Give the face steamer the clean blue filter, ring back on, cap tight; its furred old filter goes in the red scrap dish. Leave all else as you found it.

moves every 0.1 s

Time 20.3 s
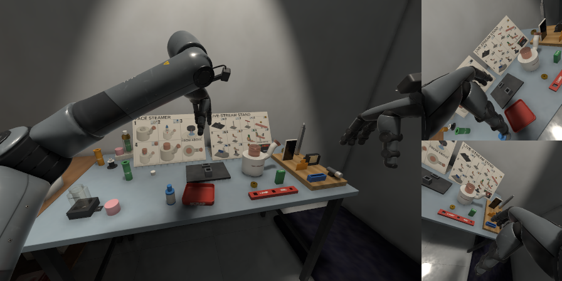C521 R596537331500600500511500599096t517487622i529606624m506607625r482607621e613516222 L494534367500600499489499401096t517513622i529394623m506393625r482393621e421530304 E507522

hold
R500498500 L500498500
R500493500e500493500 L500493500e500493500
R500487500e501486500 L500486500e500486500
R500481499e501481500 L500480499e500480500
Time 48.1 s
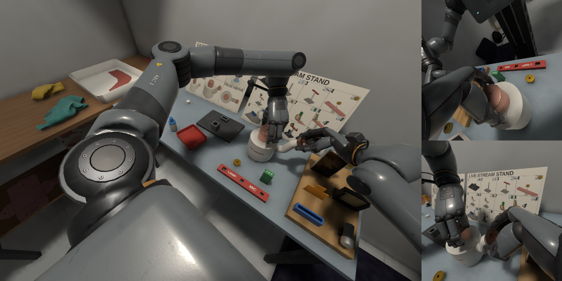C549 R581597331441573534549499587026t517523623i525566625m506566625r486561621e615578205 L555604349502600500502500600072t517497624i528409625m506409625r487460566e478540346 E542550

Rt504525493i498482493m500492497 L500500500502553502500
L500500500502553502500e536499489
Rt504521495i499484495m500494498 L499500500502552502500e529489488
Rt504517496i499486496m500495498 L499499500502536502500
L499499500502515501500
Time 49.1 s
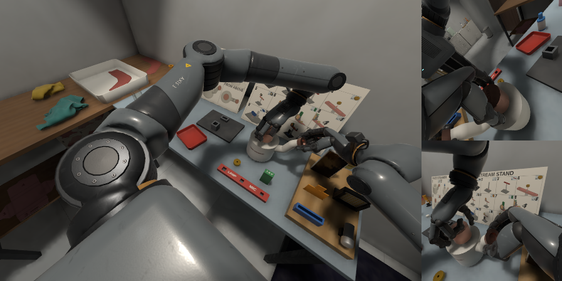C549 R580597331441573534549500587026t517524623i525565625m506566624r486561621e615578205 L555604349500600500582500558072t517497624i528409625m506409625r487460566e495538341 E542550

Rt504521495i499484495m500494498
Rt504516496i499486495m500495498 Lt500495500i500503500m500505500
R500499499 Lt500495500i499506500m500505500
Lt500495500m500505500
Rt504519495i499485495m500494498 Lt500495500m500505500
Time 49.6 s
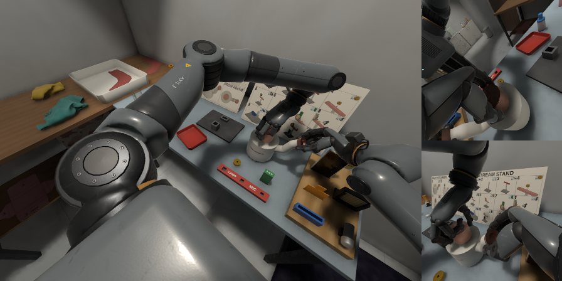C549 R580597331441573534549500587026t517523623i525565624m506566624r486561621e615578205 L555604349500600500582500558059t517491624i527415625m506416625r487460566e496538341 E542550

Rt504522495i499484495m500493498 Lt500496500i500505500m500505500
Rt504525493i499482494m500493497 Lt500501500i500505500m500500499
Li500505500m500499500
Lt500492500i500503500m500504499
Rt504516496i499486495m500495498 Lt501479498i499507500m500510499r500500497
L500500499500499500500t502469495i499513499m500515497
L500500499500484499500t502470494i499514498r500500497
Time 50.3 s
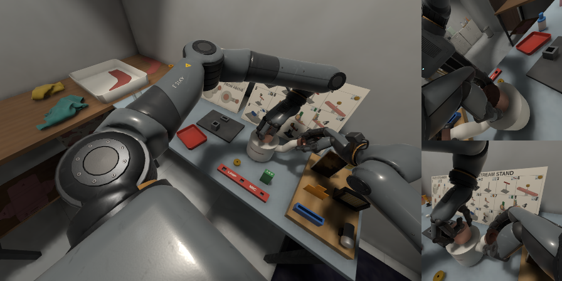C549 R580597331441573534549500587026t517523623i525565624m506566624r486561621e615578205 L555604349500600501579500561051t517487624i527420625m506419625r487460564e495538341 E542550

Rt504520495i499485495m500494498 L500500499500463499500t502470493i499515497m500516496r500500497e486497505
Rt504523494i499484495 L500500500500451499500r500500497
Rt504525493i499482494m500493497 L500499500500448499500i499515498r500500497
L500499500499448499500t503471494r500500497e463494509
Rt504516496i499486495m500495498 L500499500499448499500
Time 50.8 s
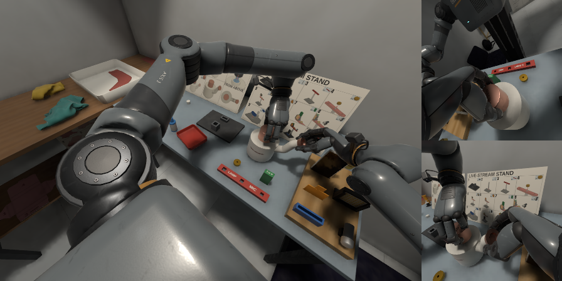C549 R581597331441573534549500587026t516524623i525565624m506566624r486561621e615579205 L555604349499600500499500600051t517487623i527420625m506419624r487460560e482536344 E542550

Rt504516497i499486496 L500499500500448499500r500499498e454488504
L500499500501448499500
L500499501501448499500e455482496
L500499501500448498500t502470494r500499499
L500500501500453498500e467479490
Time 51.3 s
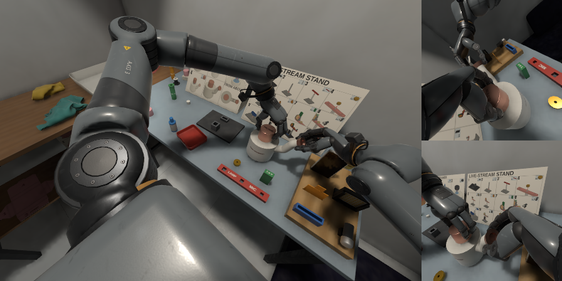C549 R580597331441573534549500587026t517523623i525566625m506566624r486561621e615579205 L555604349499600500416499555051t517487624i527420625m506419624r487459558e458528344 E542550

L499500501501459499500
L500500501501463500500r500499499e487476489
Rt502520495i499484495m500494498 L500500501500467499500
Rt503523494i499482494m500493498 L500500501500471499500
Rt503525492i498481493m500492497 L499500500500473500500e492500498
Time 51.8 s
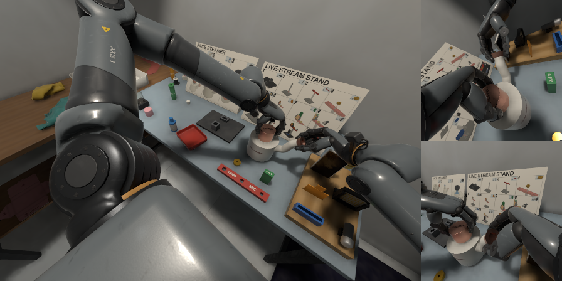C549 R580597331441573534549499587026t517524623i525566625m506566624r486561621e615579205 L555604349499600500400499499051t517487624i527420625m506419624r486457557e451517339 E542550

L500500500500473500500e489515503
L500500500500467499500e490526507
Rt503522494i499482494 L499500501500460499500
Rt503516496i499485495m500495498 L499500501501454499500
Rt503518496i499484495m500494498 L500500500501450500500
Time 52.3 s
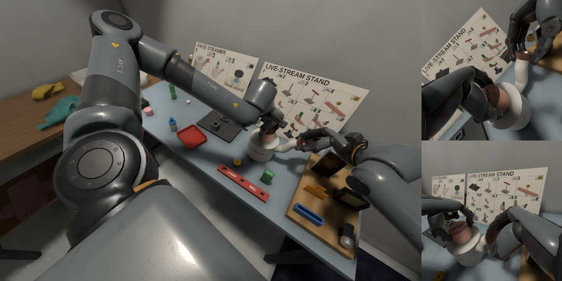C549 R580597331441573534549499587026t517524623i525566625m506566624r486561621e615579205 L556604349500600500429500430051t517487623i527420625m506419624r486457557e451526342 E542550

Rt504522494i499482494m500493498 L500500501500448500500
Rt504525493i498481493m500492497 L500500501500448499500e543500505
L500500501501448499500
L499499500501448500500e550498498
L499499500500460501500e539495495
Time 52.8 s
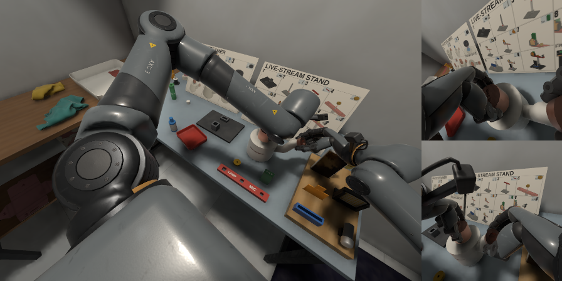C549 R580597331441573534549499587025t517524623i525565625m506566624r486561621e615579205 L556603349500600500517500402051t517487624i527420625m506419624r486457557e473526344 E542550

L499499500501481501500
L498499500501495500500
L498499500
hold
Lt501485498i499507499m500508498
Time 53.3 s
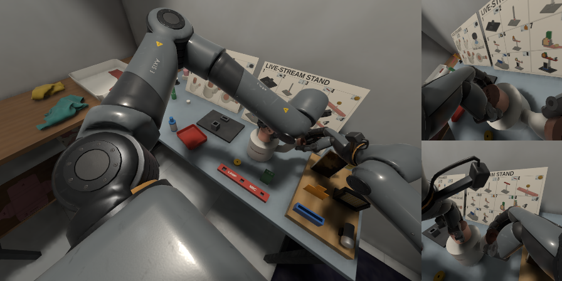C549 R580597331441573534549499587025t517524623i525565625m506566624r486561621e615578205 L556603349500600500527500404051t517487624i527420625m506419624r486457557e478525343 E542550

Lt500499500i500500501m500501500
Lt500501500i500499500m500499500
Lt500501500i500498500m500498500
Rt504521494i499483494m500493498 Lt500501500i500498500m500498500
Rt503516496i499486495m500495498 Lt500502500i500497500m500497500
Lt500508500i501492500m500492500r500501504
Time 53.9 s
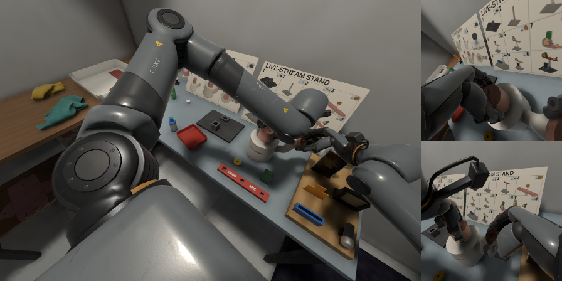C549 R581597331441573534549499587026t517524623i525565625m506566625r486561621e615578205 L555603349500600500527500404057t517491624i527417625m506417625r486457557e478525343 E542550

Lt500510500i501492500m500492500r500502506
Lt500506500r500502507
Lm500498500r500501505
L500500499500512500500t500499500r500500504
L500500500500533501500
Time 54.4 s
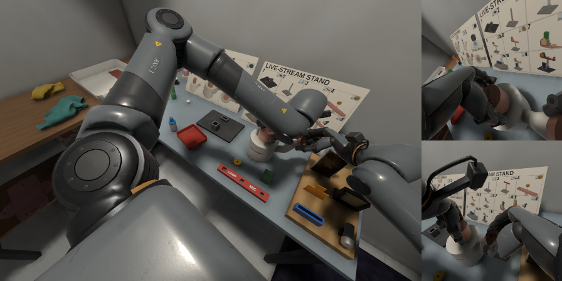C549 R580597331441573534549500587026t517523623i525565624m506566624r486561621e615578205 L555603349500600500520500402073t517499624i528409625m506409625r487460565e476525343 E542550

L499500500500547501500t500499500r500500502e458497502
L498499499500552500500
L499499499500553500500
L499500500500553500500e457499493
L500500500500550500500
